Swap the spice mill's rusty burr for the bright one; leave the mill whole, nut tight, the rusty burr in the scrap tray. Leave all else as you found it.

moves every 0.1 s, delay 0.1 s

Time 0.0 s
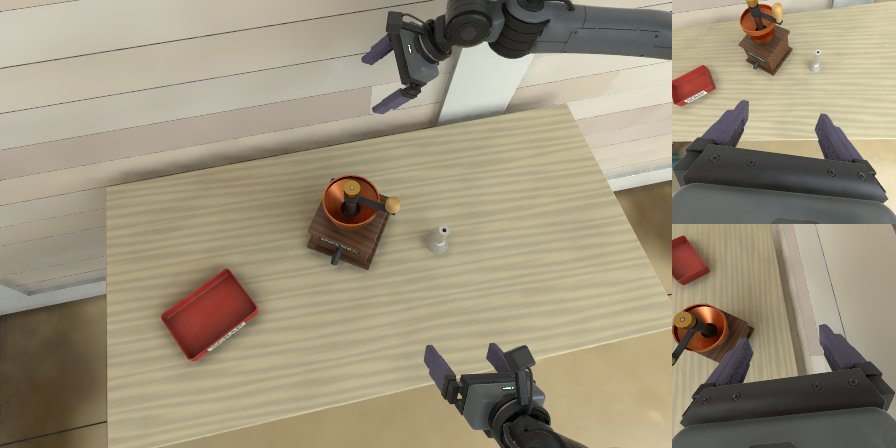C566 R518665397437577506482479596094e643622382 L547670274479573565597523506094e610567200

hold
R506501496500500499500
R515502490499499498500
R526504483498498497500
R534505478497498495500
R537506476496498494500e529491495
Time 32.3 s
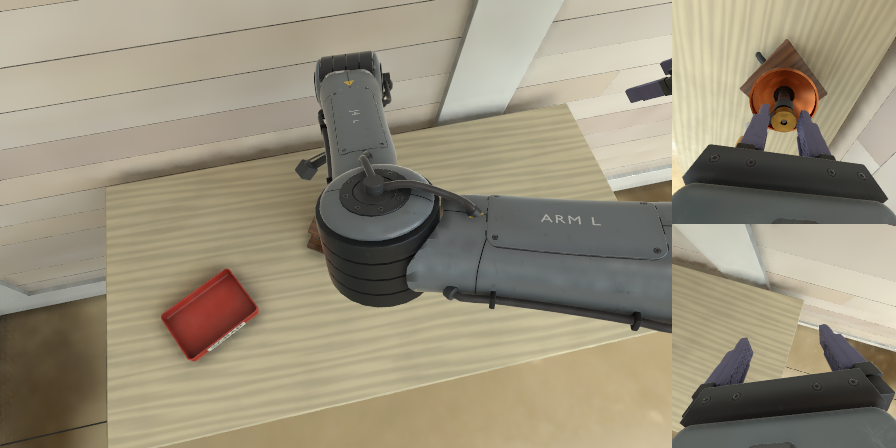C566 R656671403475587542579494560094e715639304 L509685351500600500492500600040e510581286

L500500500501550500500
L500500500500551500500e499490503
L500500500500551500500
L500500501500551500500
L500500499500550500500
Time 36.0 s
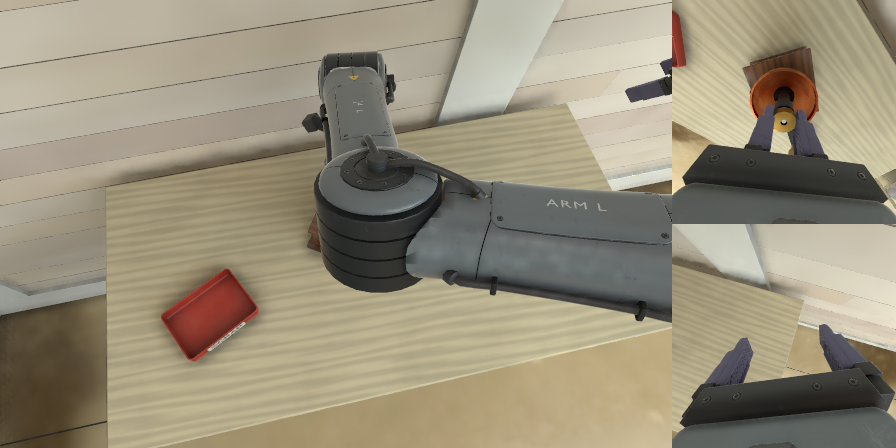C566 R656671403475587542579494560094e715639304 L508685351500600500559500581029e509580287

L501500500500449500500
L501500500500449500500
L501500500500449500500
L501500500500449500500
L501500500500450500500e501506498
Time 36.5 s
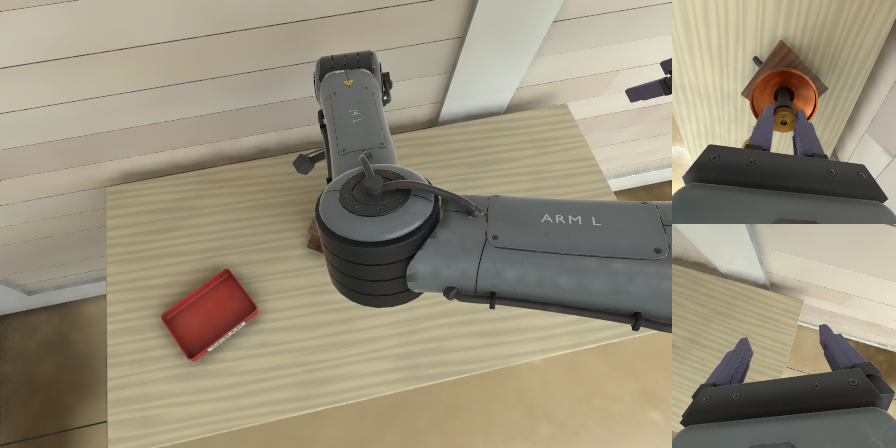C566 R656671403475587542579494560094e715638304 L508685351500600500466500594029e510584285

L501500501500450500500
L501500501500449500500
L501500501500449500500
L501500501500449500500e501504499
L501500501500449500500
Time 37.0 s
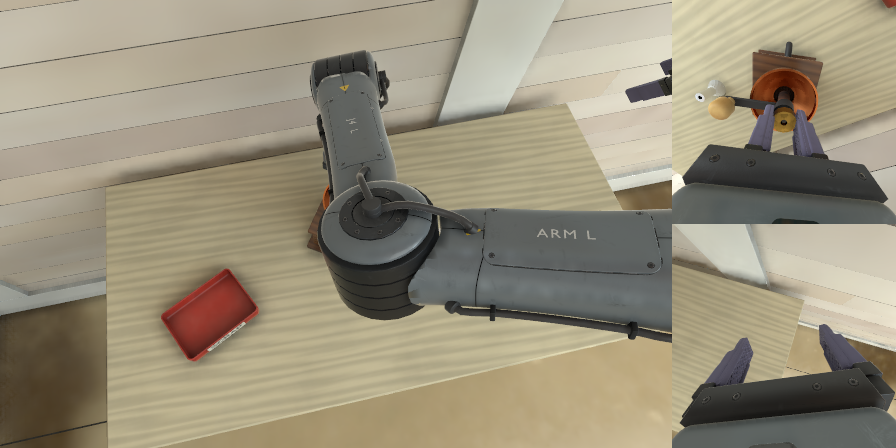C566 R656671403475587542579494560094e715638304 L508685351500600500403500524029e511587284

L501499501500450500500
L500499501500449500500
L500499501500449500500
L500498501500449500500
L500498501500453500500e501503499
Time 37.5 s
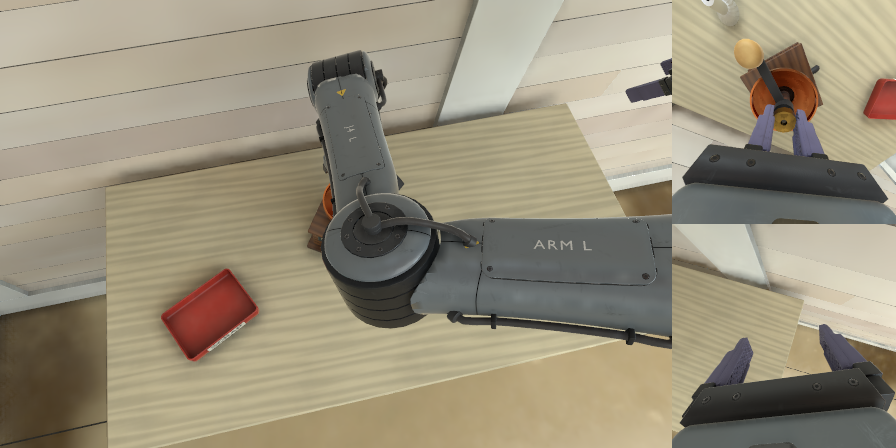C566 R656671403475587542579494560094e715638304 L509685351500600500426500433029e512591282

L500498501500471500500
hold
hold
L500498500500500500500
L500498500500500500511
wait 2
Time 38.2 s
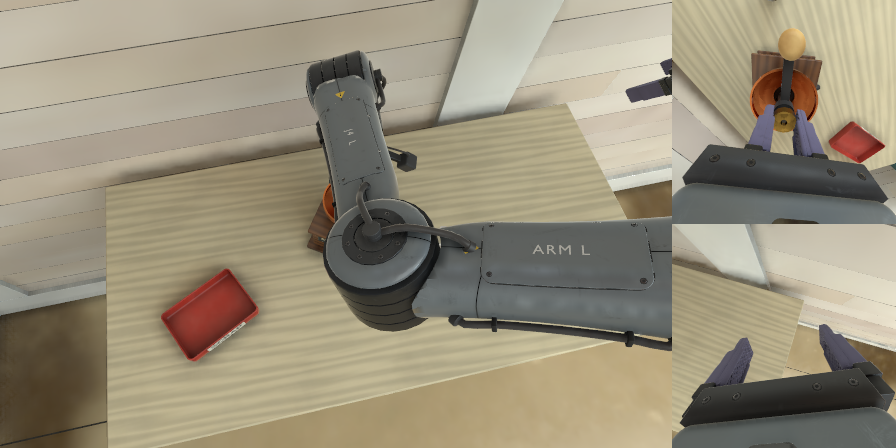C566 R656671403475587542579494560094e715638304 L509685351500600500454500411029e512591282

hold
hold
hold
L500501500500503500500
L500501500500522500500
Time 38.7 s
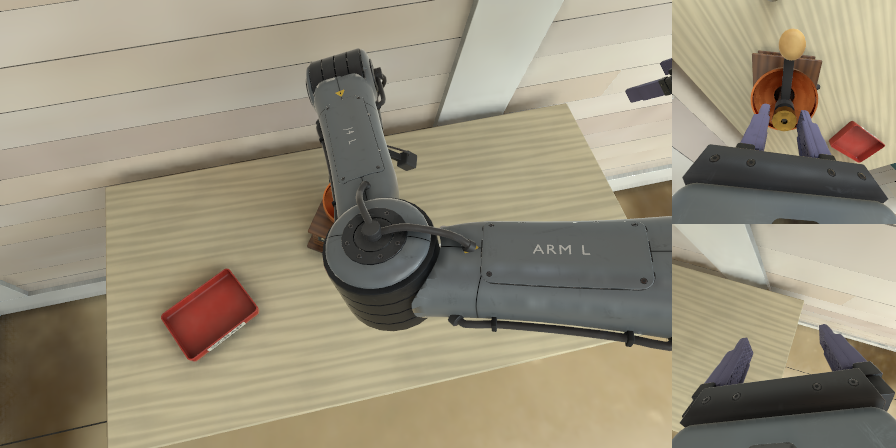C566 R656671403475587542579494560094e715638304 L509684351500600500453500412040e512591282

L500500500500541500500
L500500500500549500500
L500500499500551500500
L500500499500551500500e497491503
L500500500500550500500
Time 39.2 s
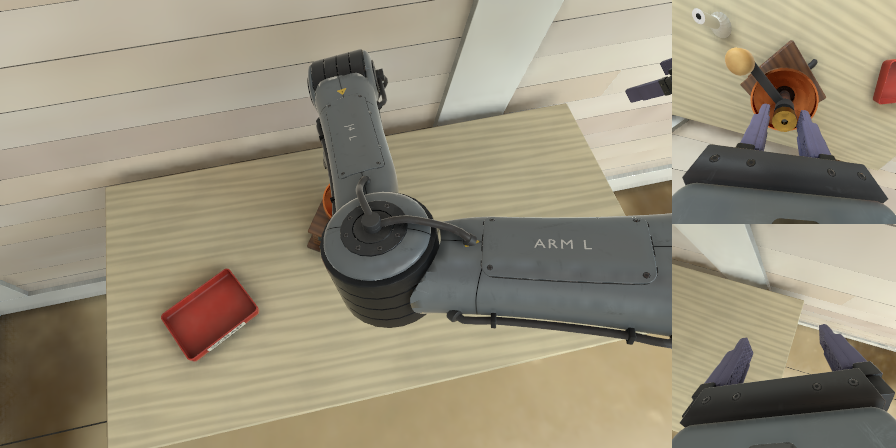C566 R656671403475587542579494560094e715638304 L509684351500600500402500482040e511588283

L500500500500551501500
L500500500500551500500
L500500500500551500500
L500500500500550500500
L500500500500550500500e498490504
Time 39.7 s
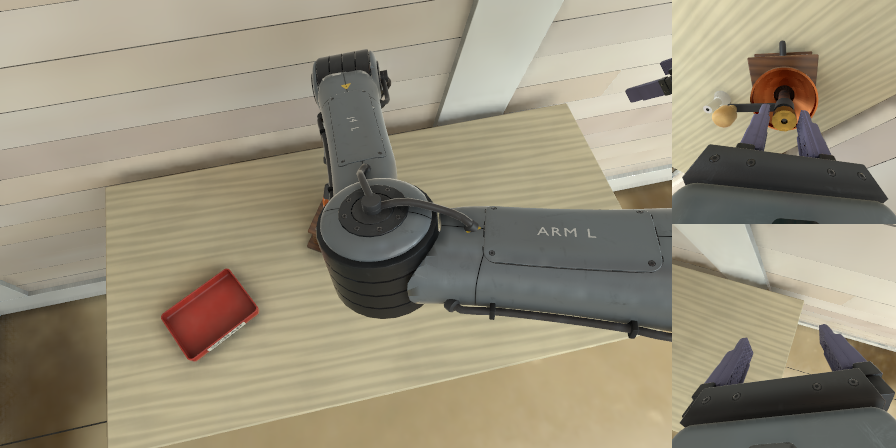C566 R656671403475587542579494560094e715639304 L509684351500600500431500572040e510585284

L500500501500551500500
L499500500500551501500
L500500500500550500500
L500500499500551500500
L500500500500551500500
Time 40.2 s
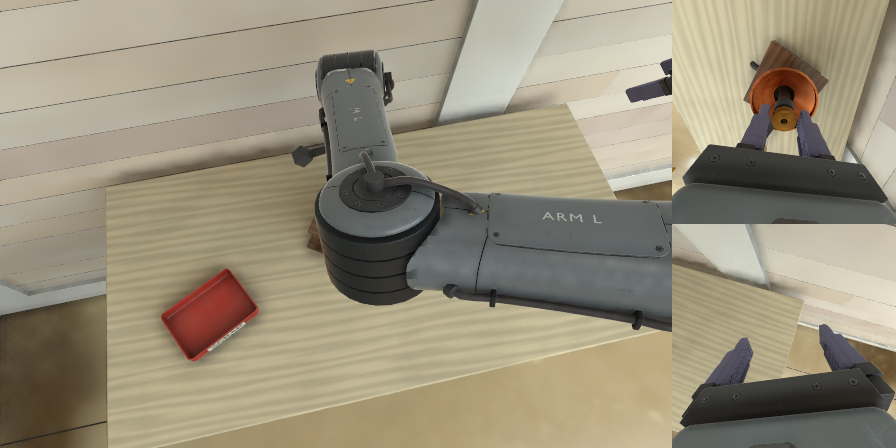C566 R656671403475587542579494560094e715639304 L509684351500600500522500598040e510581286

L500501500500550500500e499490505
L500500501500551500500
L500499501500551500500
L501500500500550500500
L500500500500550500500
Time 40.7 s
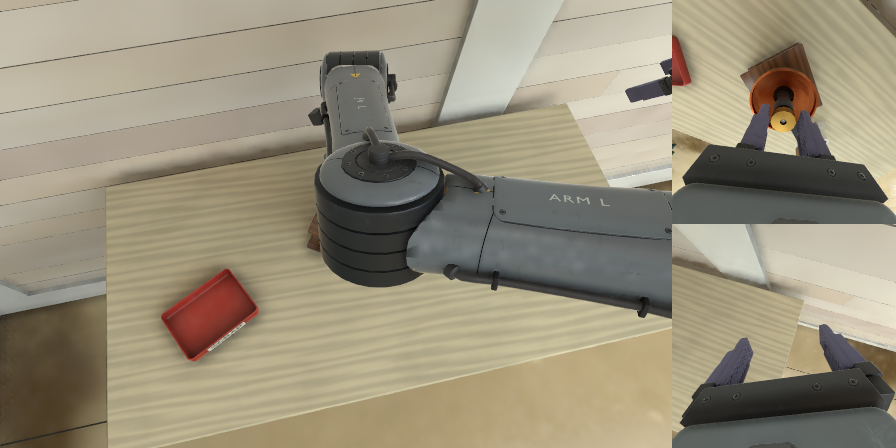C566 R656671403475587542579494560094e715639304 L509684351500600500593500537040e509576289

L500500499500551500500
L500500500500551500500
L500501500500547500500e500490506
L500500500500529500500
hold
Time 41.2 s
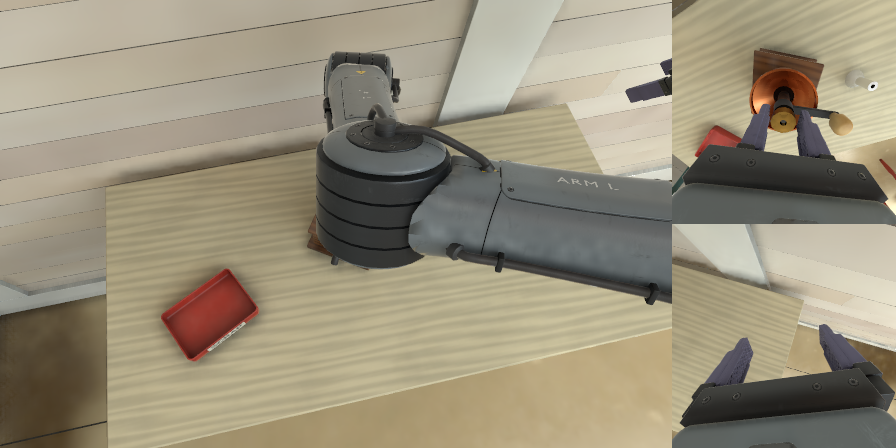C566 R656671403475587542579494560094e715639304 L509685351500600500589500455040e509572291

L500500500
L500500500500500500500
hold
L500500500500500500460
hold
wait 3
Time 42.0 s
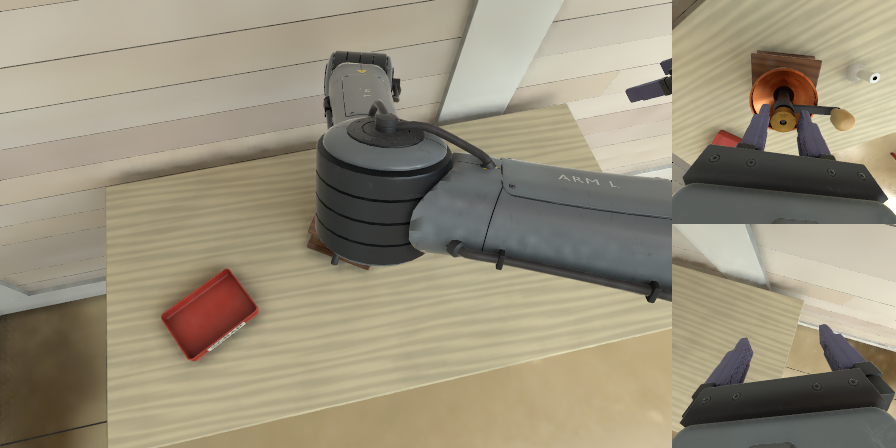C566 R656671403475587542579494560094e715639304 L509685351500600500589500454030e509572291

L500500500
L500500500500496500500
L500500500500478500500
L500500500500459500500
L500500500500451500500
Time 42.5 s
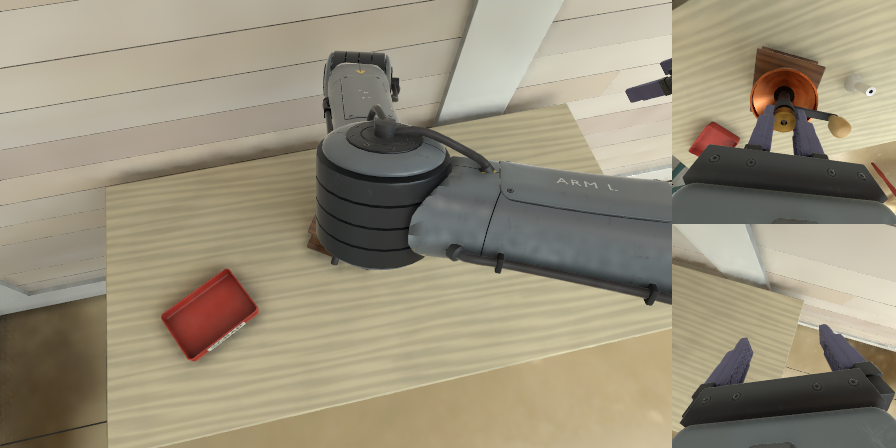C566 R656671403475587542579494560094e715639304 L508685351500600500599500486029e509574290

L500500500500449500500
L500500500500449500500
L501500500500450500500e501507496
L501500500500449500500
L501500500500449500500
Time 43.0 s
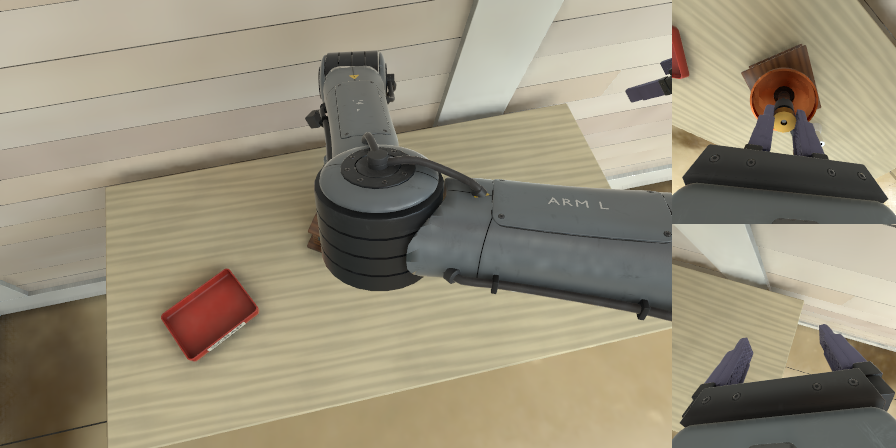C566 R656670403475587542579494560094e715638304 L508685351500600500567500574029e510578288

L501500500500450500500
L501500500500450500500e500504497
L501500500500449500500
L501500500500449500500
L501500500500449500500
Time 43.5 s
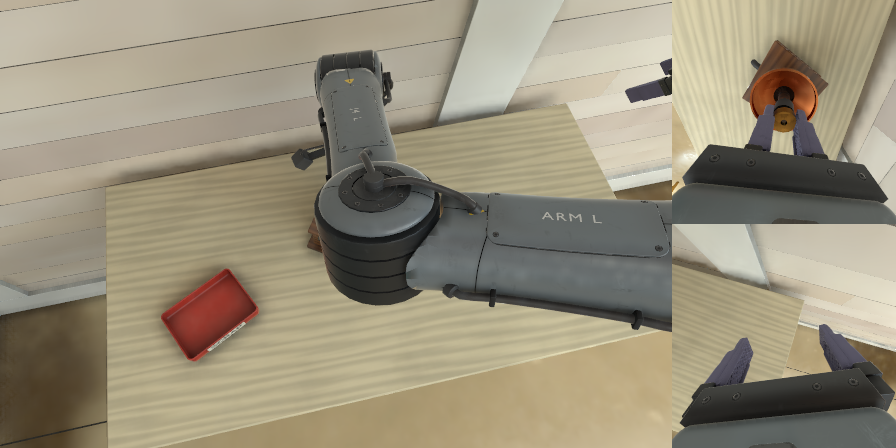C566 R656671403475587542579494560094e715639304 L508684351500600500475500597029e510582286

L501500500500449500500
L501500500500449500500
L501500501500450500500e501504499
L501500501500449500500
L501500501500449500500
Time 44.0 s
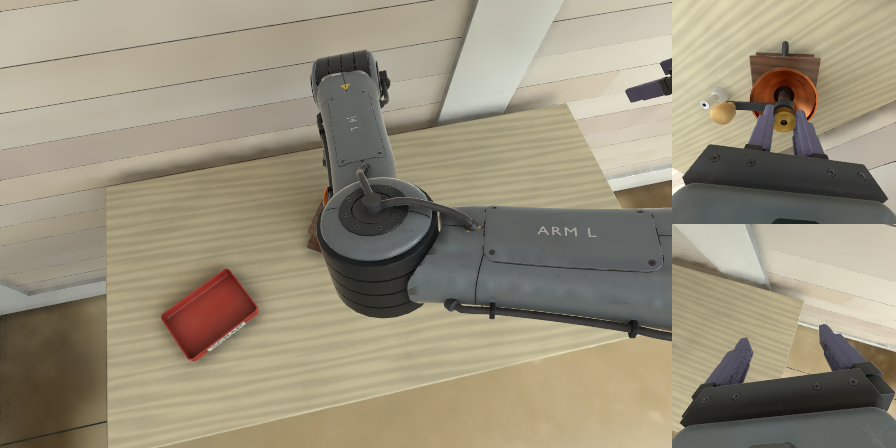C566 R656671403475587542579494560094e715638304 L508684351500600500406500533029e511586284

L501500501500449500500
L500499501500450500500
L500499500500450500500
L500499500500449500500e501504499
L500499500500449500500
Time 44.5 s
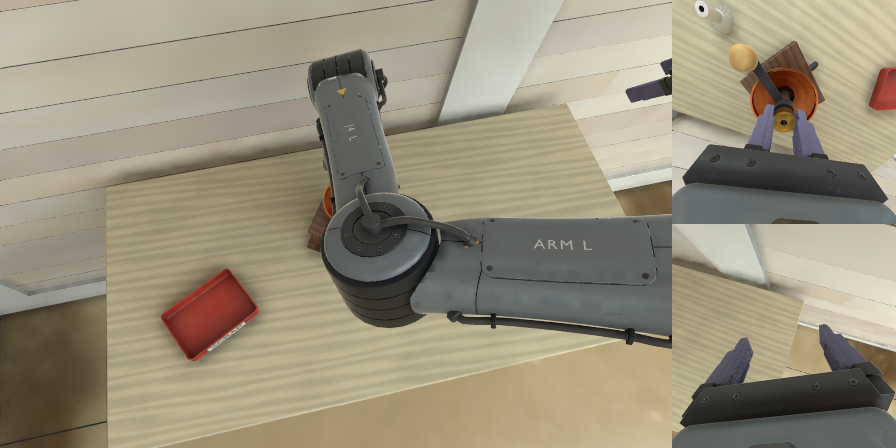C566 R656671403475587542579494560094e715638304 L509684351500600500420500440029e512590283

L500499500500453500500
L500500500500471500500
L500500501500490500500
hold
L500499500
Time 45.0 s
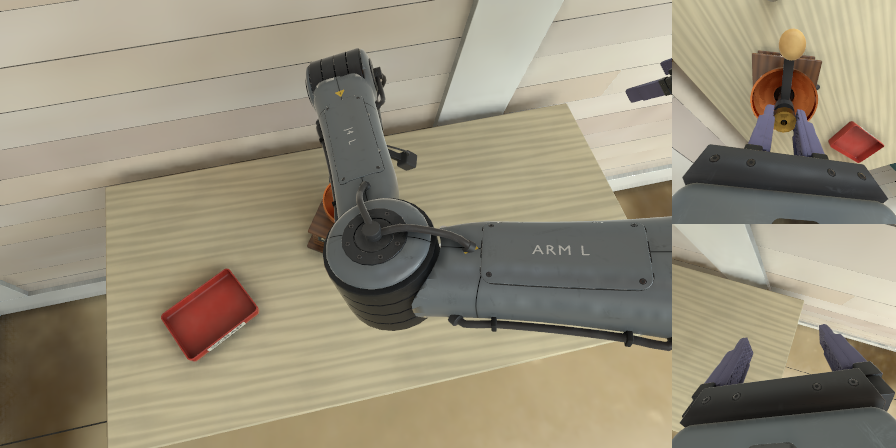C566 R656671403475587542579494560094e715638304 L509684351500600500455500411029e512592282

L500498500
L500489500
L500481500500501500500e496488498
L498481498500507500500e495486497
L495486495500512500500e496489495
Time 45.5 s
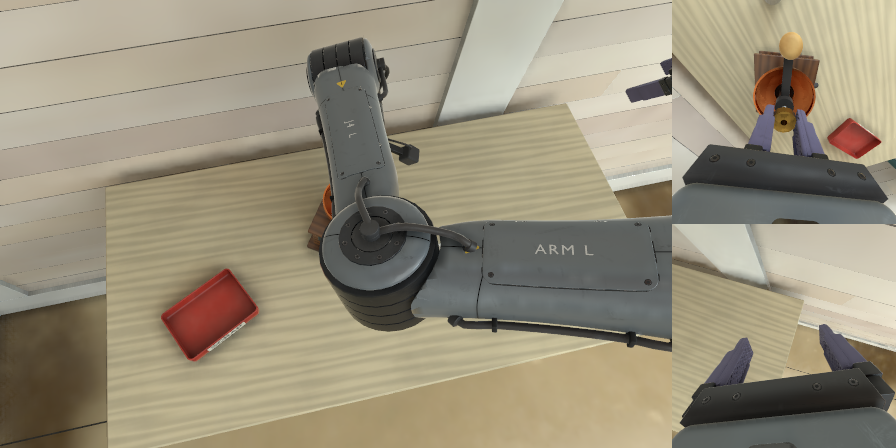C566 R656671403475587542579494560094e715638304 L508678351500600500450500413029e511587281

L493494492500516500500
L490500489500518500500
L489505488500518500500
L489508489500518500500
L490509489500518500500
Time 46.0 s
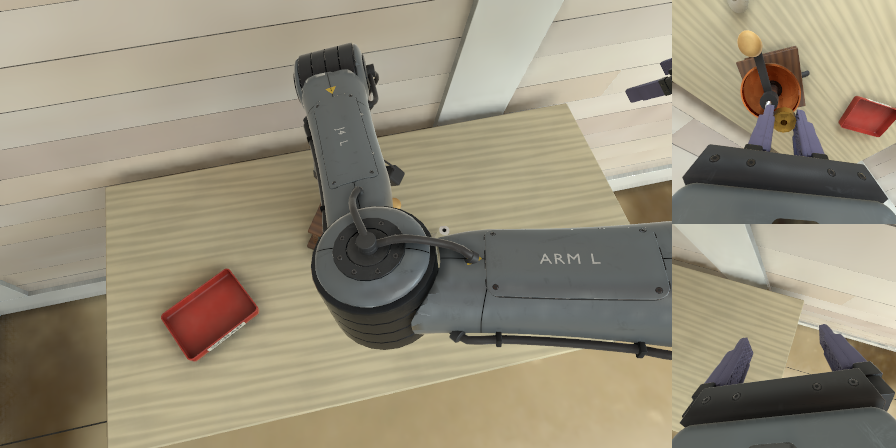C566 R656671403475587542579494560094e715638304 L503678345500600500425500434029e510585277

L491509490500519500500
L492509491500519500500
L492509491500518500500
L492510491500518500500
L492510491500518500500
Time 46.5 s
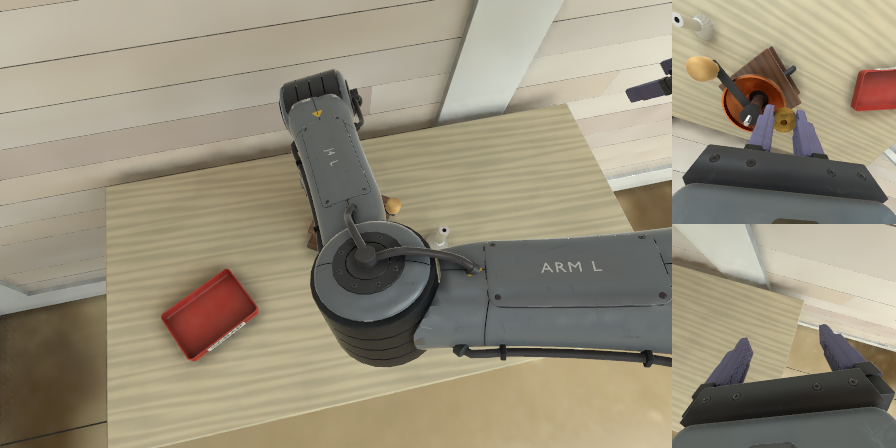C566 R656671403475587542579494560094e715638304 L498684340500600500406500465029e510586274

L493509492500518501500
L493509492500518501500
L493510493500519500500
L493509493500519500500
L493509493500518500500
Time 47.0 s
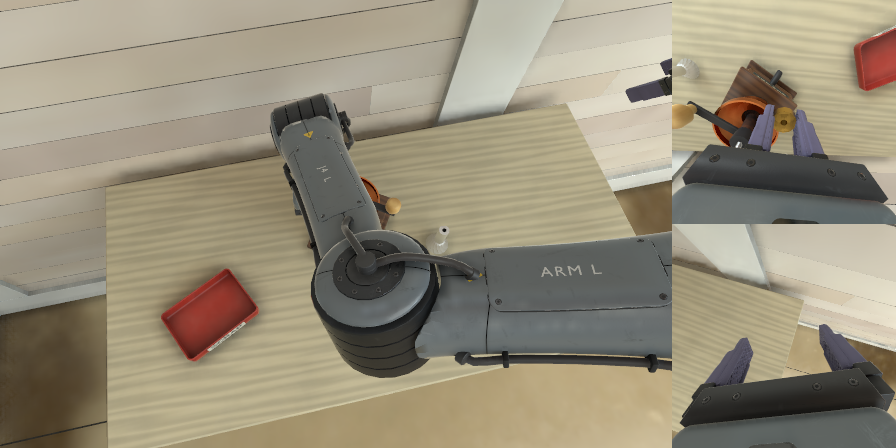C566 R656671403475587542579494560094e715638304 L494689336500600500400500501029e510586272

L493510492500518500500
L494510493500518500500e499498501
L494510493500518500500
L494509495500519500500
L494510494500519500500
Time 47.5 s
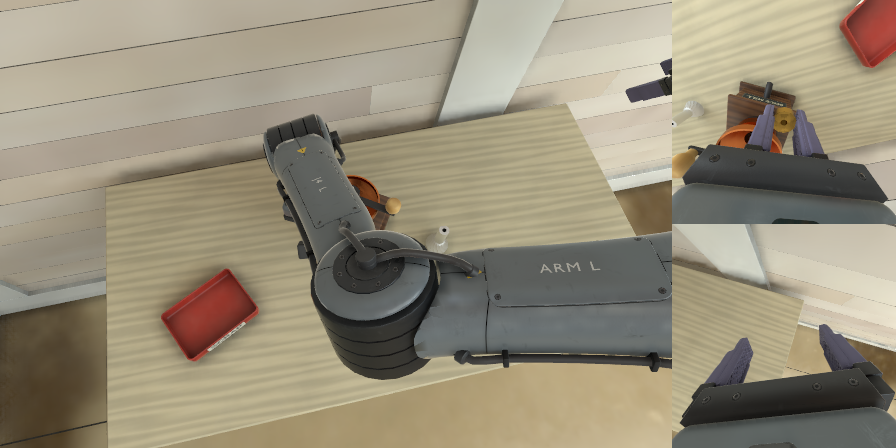C566 R656671403475587542579494560094e715639304 L491695332500600500407500536029e510586272

L495511494500518500500
L495511493500518500500
L494511494500518500500
L495511495500518500500
L495511494500519501500
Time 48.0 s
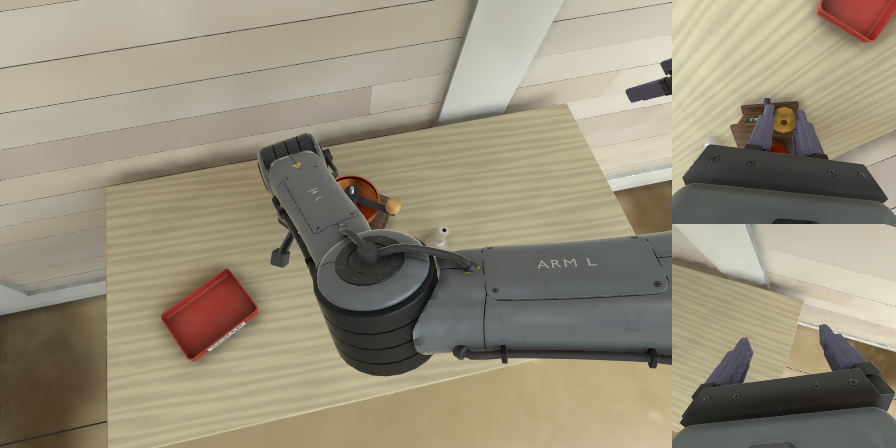C566 R656671403475587542579494560094e715639304 L488701328500600500425501566029e510588273

L495511495501519501500
L495512495500518500500
L496512496500518500500
L496512495500518500500
L496512495500518500500
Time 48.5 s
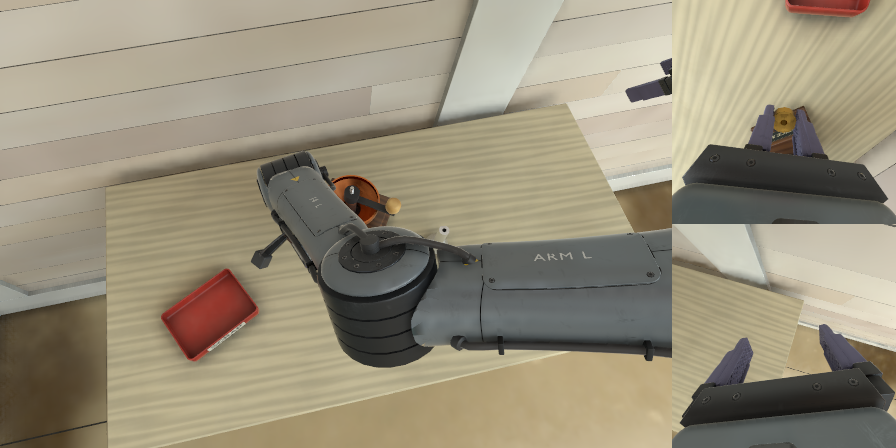C566 R656671403475587542579494560094e715639304 L485708325500600500454500589029e511590275

L496513496500518500500
L496514497500518500500
L497514496500519500500e502503509
L497514496500519500500
L497515498500518501500
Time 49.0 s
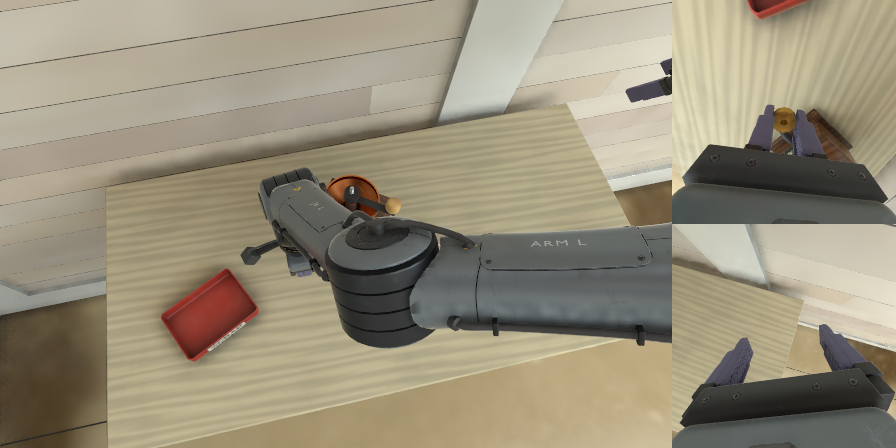C566 R656671403475587542579494560094e715638304 L483716323500600500488500599029e512593280

L498516498500518500500
L498516498500518500500
L498516498501518500500
L499518499501518500500
L499518499500518501500
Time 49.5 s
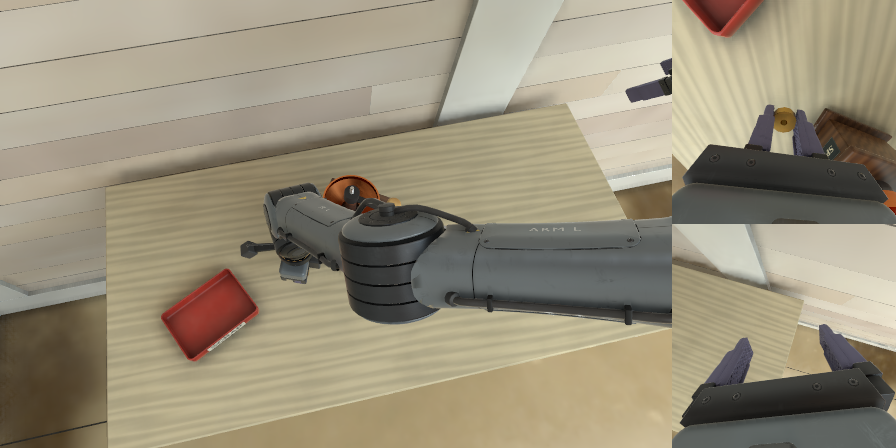C566 R656671403475587542579494560094e715638304 L482725322500600500524500597029e516599286

L500517501500517501500
L500515501500513500500
L500513499500507500500
L500510500
L500506500
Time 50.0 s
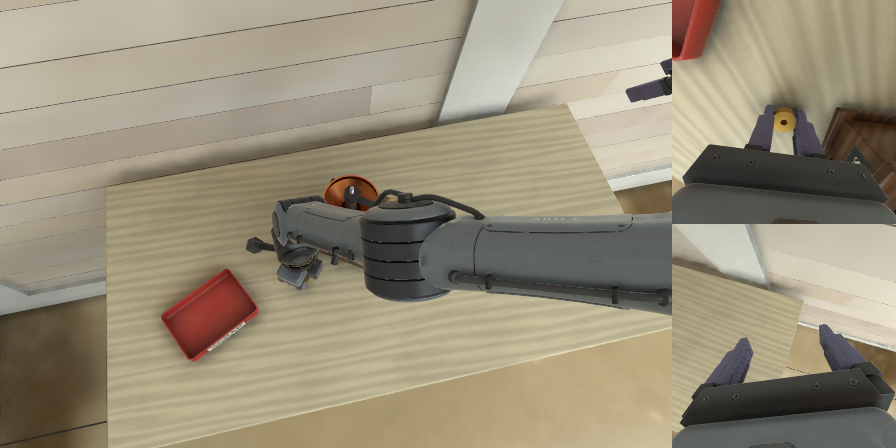C566 R656671403475587542579494560094e715638304 L482733322500600500542500591029e520605291

hold
hold
L500501500500500500515
hold
hold
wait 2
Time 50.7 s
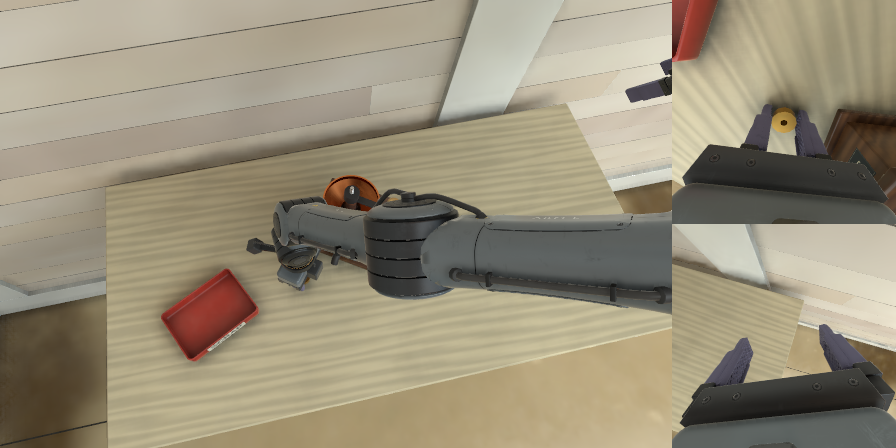C566 R656671403475587542579494560094e715638304 L482734322500600500542500591044e521606292

hold
L499498500
L499487500500501501500
L499473500501502502500
L498460500503503505500
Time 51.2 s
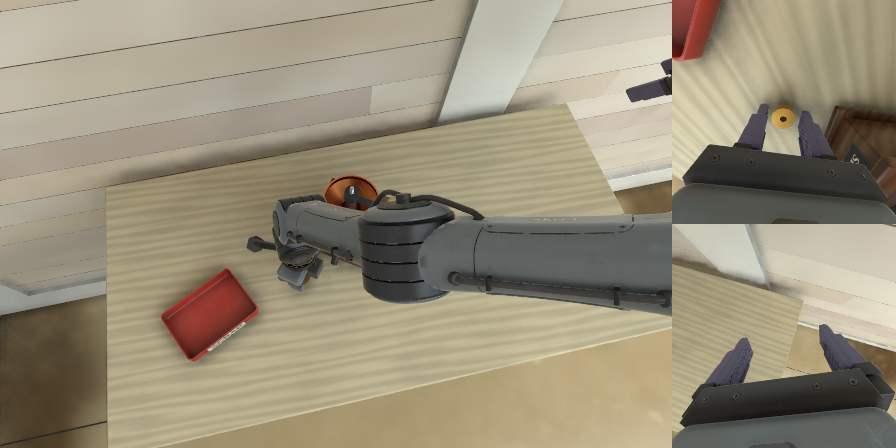C566 R656670403475587542579494560094e715638304 L482728323498600501544500590044e516600287

L499453502505505507500
L502450506506506508500e484458461
L505451509507506508500e489463465
L509452513507507509500
L512455516507507510500
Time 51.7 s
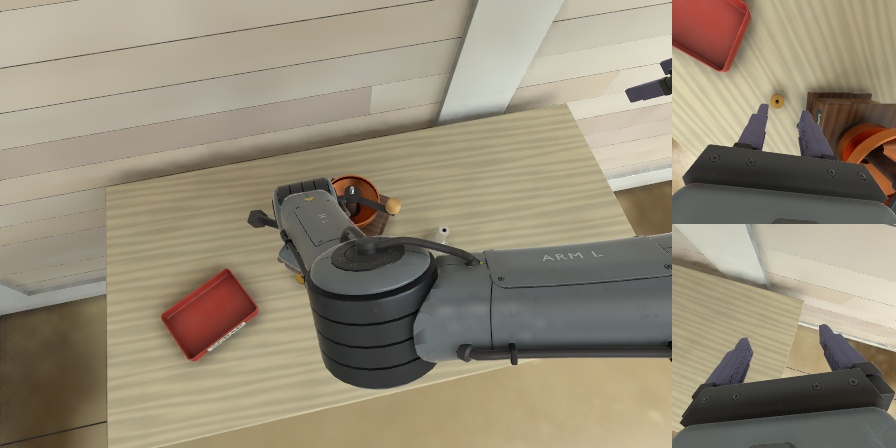C566 R656671403475587542579494560094e715639304 L484701326483598514554498584044e508578266

L516458521507507510500
L519461525507508510500
L523464529507508510500
L526469532507507510500
L528475534506506509500
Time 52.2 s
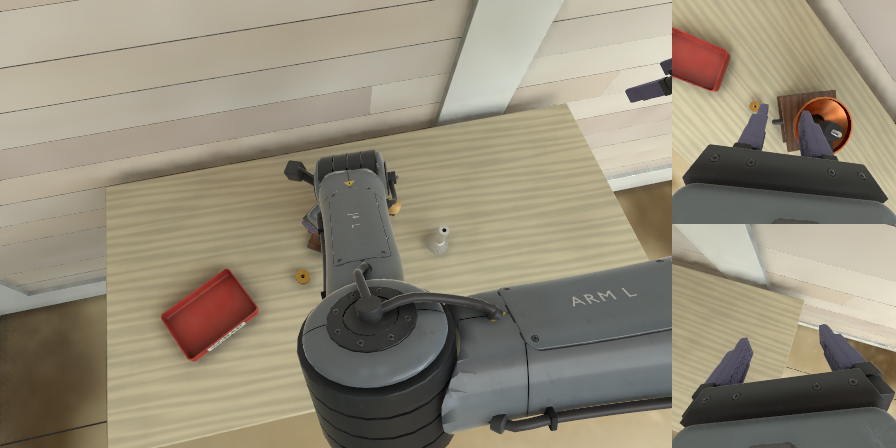C566 R656671403475587542579494560094e715639304 L496679340467590530565498576044e508572258

L529481534506506508500e498499518
L523494527505505506500
L515507516503503504500
L508509508502502502500
L503504504501501501500
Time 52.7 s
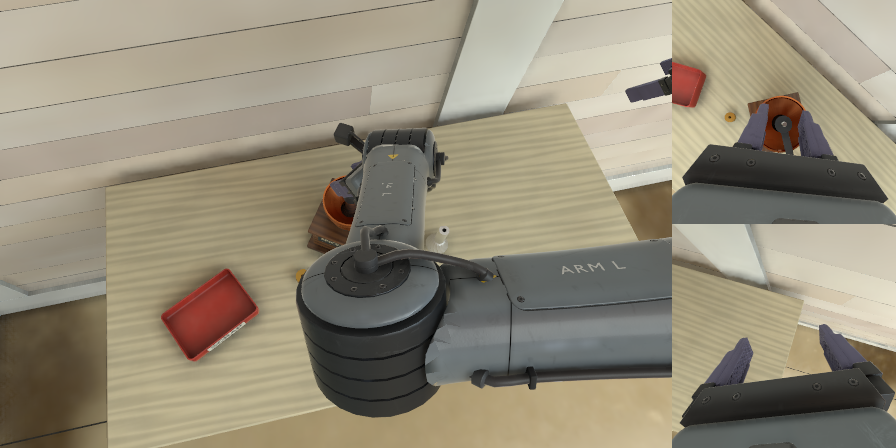C566 R656671403475587542579494560094e715638304 L506677353461583540571500570044e507574266

L500501502
hold
hold
hold
L500512499
L500523499
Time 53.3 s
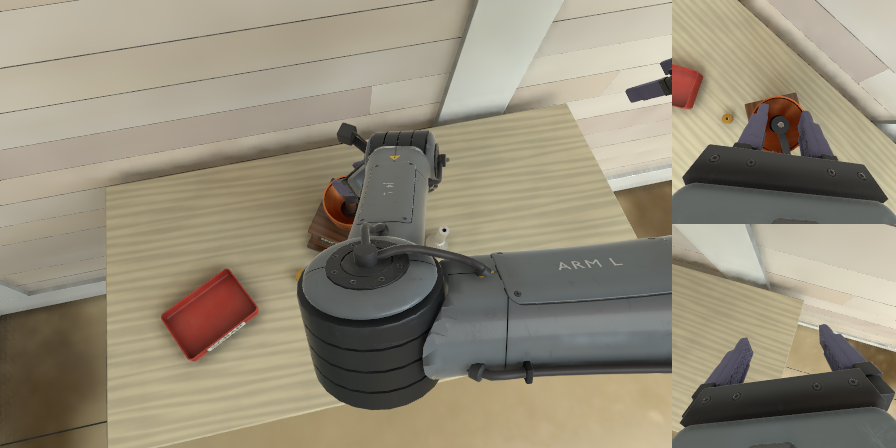C566 R656671403475587542579494560094e715638304 L506678353461583540571500570044e507575267

L501526500501500501500
L500522500
L500514500500500500500
L500506501
L500503500
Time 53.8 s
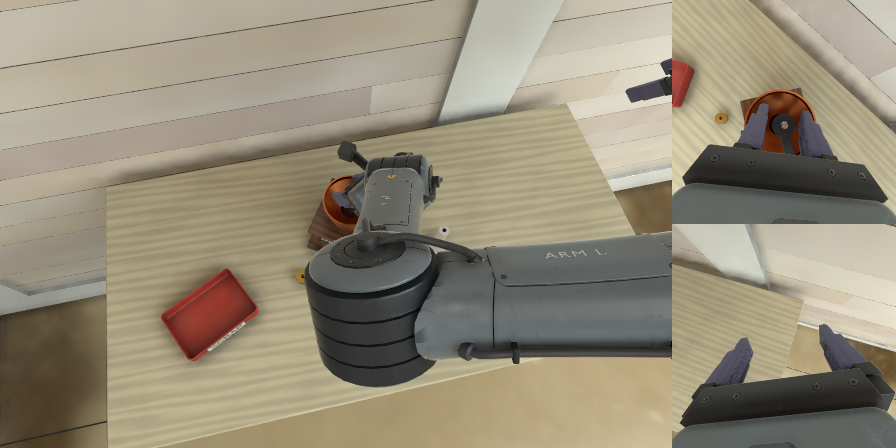C566 R656671403475587542579494560094e715638304 L506689353460583540571500570044e508580271

hold
hold
hold
L500499500500500500460
L500499500500500500460
L500500500500500500460
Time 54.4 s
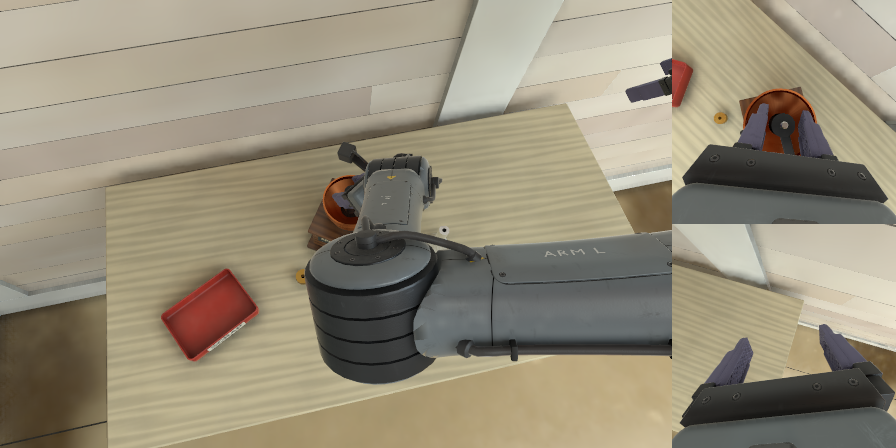C566 R656671403475587542579494560094e715638304 L506689353460583540571500570043e508580271

L500500500500500500460
L500500500500500500472
hold
L500499500499500499500
L500497500497500497500
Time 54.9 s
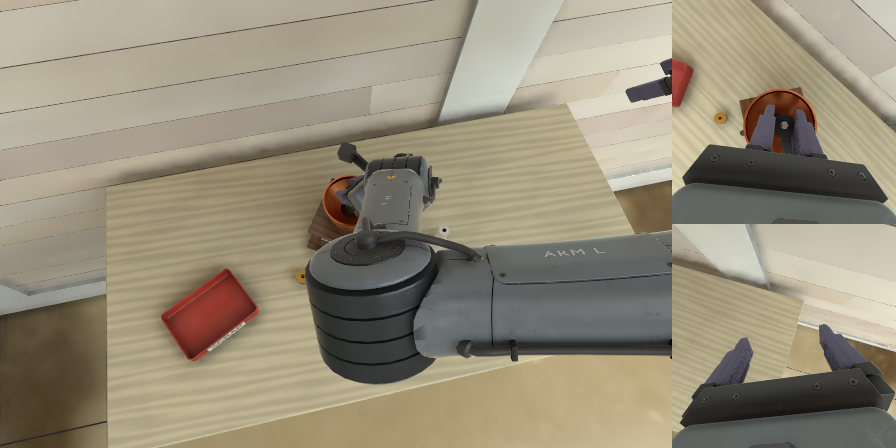C566 R656671403475587542579494560094e715638304 L506689353461583540571500570027e508580271

L500491500497500497500
L500484500
L500477500e498488493
L500473500e498486492
L507479495e499490491
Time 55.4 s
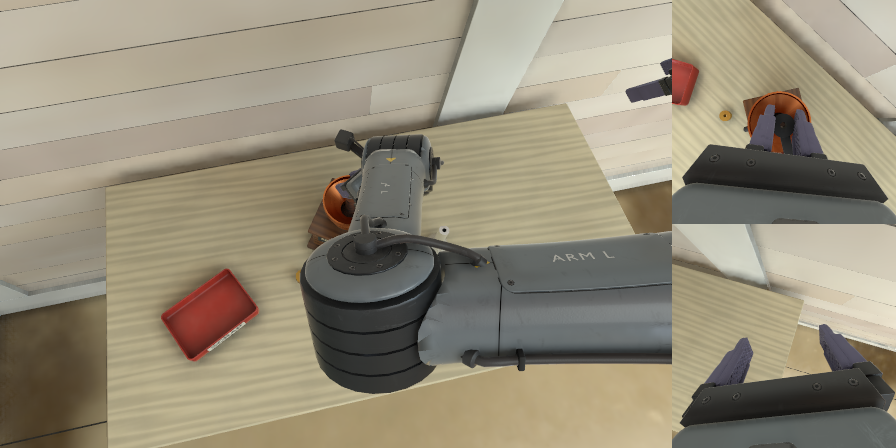C566 R656670403475587542579494560094e715638304 L506679353463585538571500570027e507575268

L520491485
L531506478
L534518476500501499500
L532526477
L530532478500501500500
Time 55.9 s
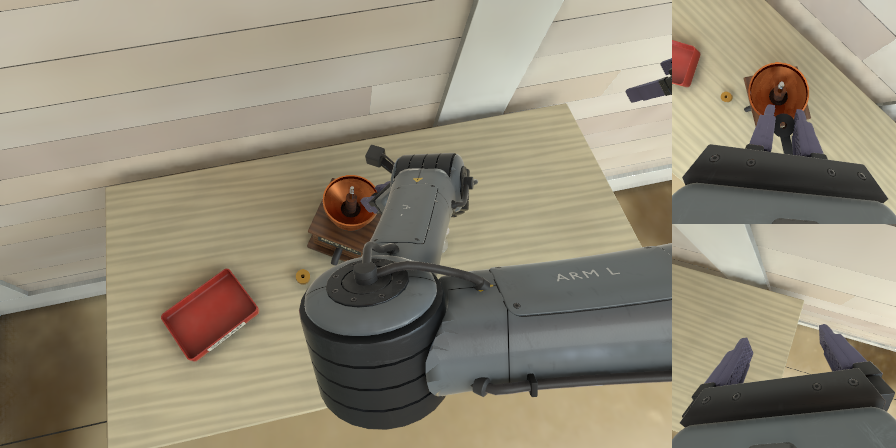C566 R656671403475587542579494560094e715638304 L522684342464585538572500570027e508578263

L527536481
L523539484e506526506
L517542487500501500500e508530504
L513545490e509531510
L509547494500501499500e511531512
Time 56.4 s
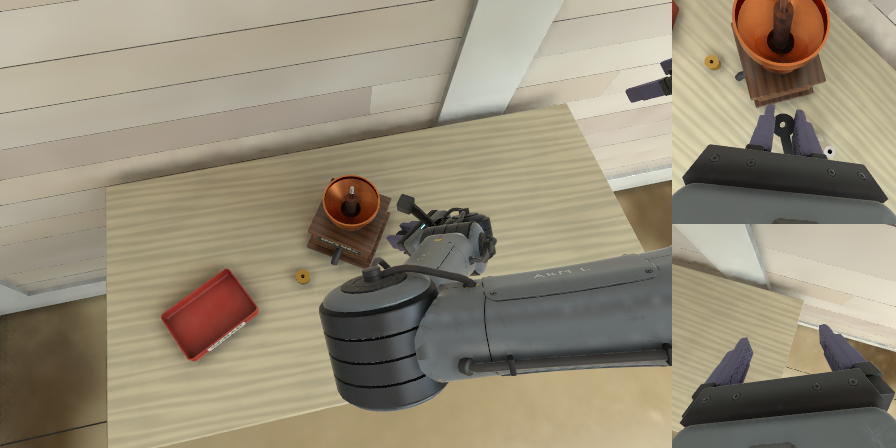C566 R656671403475587542579494560094e715639304 L533707333463585538572501569027e512593268

L506547497e514533511
L503544497
L501539499500501500500
L500529500
L500518500
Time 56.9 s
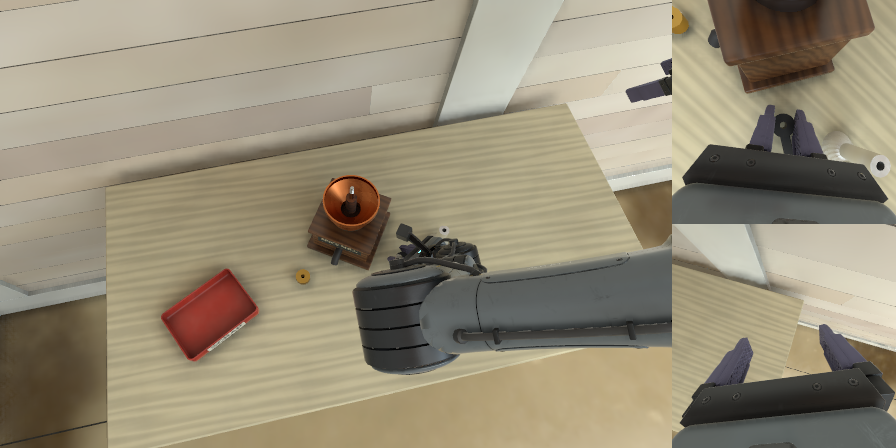C566 R656671403475587542579494560094e716639304 L534730332464585538573500568027e519608275

L500509499
L500502500
hold
hold
L500501500500500500517
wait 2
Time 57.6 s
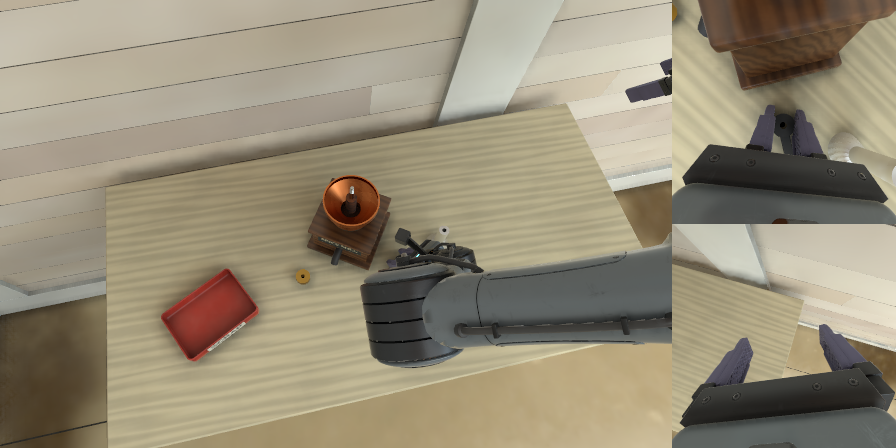C566 R656671403475587542579494560094e715639304 L535732332464585538573500568027e520610275

hold
hold
hold
L500492500
L500477500
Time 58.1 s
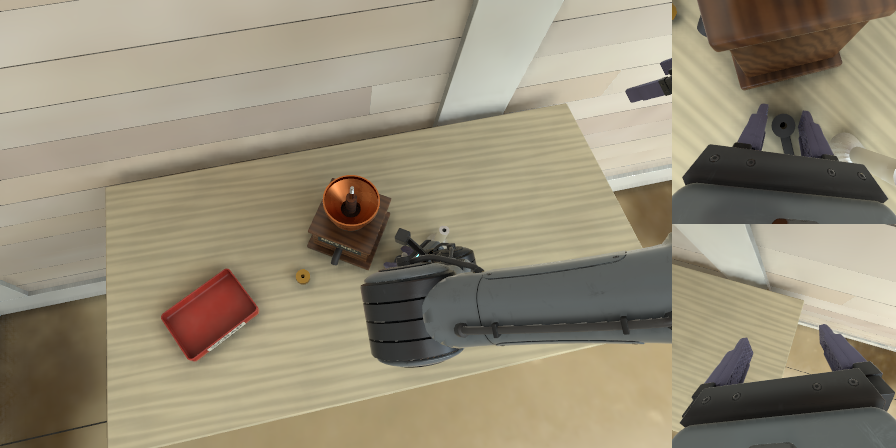C566 R656671403475587542579494560094e715639304 L535731332464585538573500568044e520609275

L497463500500498500500
L496453501501496500500
L492448502501495501500
L485448503500495501500
L478452505500495501500e491471479
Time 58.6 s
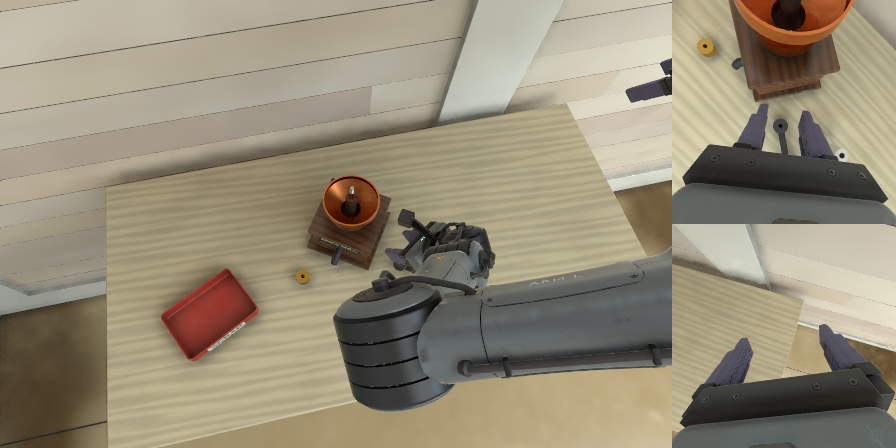C566 R656671403475587542579494560094e715639304 L531705333461585536569500573044e513594263

L471455507501494501500e493472482
L466458508501494501500
L462462508501494501500
L458469509501494501500
L454477511500494501500
